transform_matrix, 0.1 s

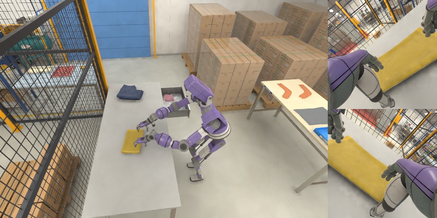R 659 -84 865, 12 0 -99, 99 -3 12, 80, tips 15 -1 124, 21 94 125, 4 94 125, -12 95 122. L 680 101 869, 12 -2 -99, -98 17 -13, 80, tips 15 1 125, 21 -94 126, 4 -95 126, -13 -95 122. Base. Camera 565 1112 2262, -8 -73 -68, -99 10 1
right matrix: 0.031 0.993 0.117 0.659 1.000 -0.031 -0.003 -0.084 0.001 0.117 -0.993 0.865; gripper: 0.080; thumb: 0.015 -0.001 0.124; index: 0.021 0.094 0.125; middle: 0.004 0.094 0.125; ring: -0.012 0.095 0.122
left matrix: -0.172 -0.977 0.124 0.680 -0.985 0.171 -0.023 0.101 0.001 -0.126 -0.992 0.869; gripper: 0.080; thumb: 0.015 0.001 0.125; index: 0.021 -0.094 0.126; middle: 0.004 -0.095 0.126; ring: -0.013 -0.095 0.122
base: 0.000 0.000 0.000

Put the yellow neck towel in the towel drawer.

right matrix: 0.061 0.992 0.107 0.673 0.998 -0.061 -0.005 -0.081 0.002 0.107 -0.994 0.850; gripper: 0.081
left matrix: -0.155 -0.982 0.110 0.696 -0.988 0.154 -0.016 0.093 -0.001 -0.112 -0.994 0.852; thumb: 0.015 0.000 0.125; middle: 0.004 -0.094 0.126
